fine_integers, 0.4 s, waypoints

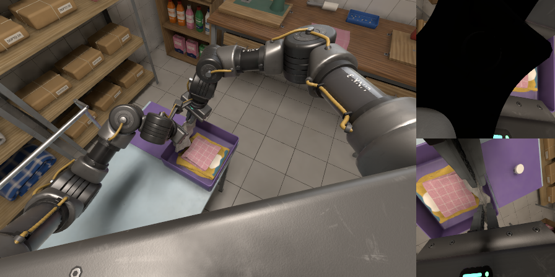R 569 -36 174, 12 26 -96, 75 61 26, 8. L 527 11 187, 50 -26 -83, -75 -61 -26, 3. Base. Head -12 60. Camera 116 -13 797, 49 -10 -87, -21 -98 0
56901,-3568,17430,-13113,-28144,-4592,780,52681,1121,18729,26570,-13880,9234,295,0,0,0,-2093,10467

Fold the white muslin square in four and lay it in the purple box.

57841,-4220,17060,-14496,-26906,-5071,516,54358,852,18901,25330,-15393,9096,495,-2,0,-5,-2115,10458
